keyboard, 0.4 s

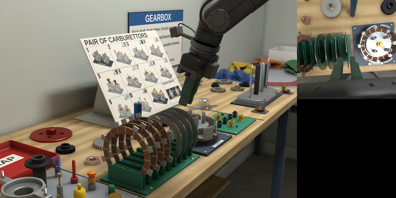R 96 249 939, -25 95 16, 55 1 83, 15. Base. Camera 394, 0 26 97, 100 -1 0

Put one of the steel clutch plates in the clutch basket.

> a1 f1 i1
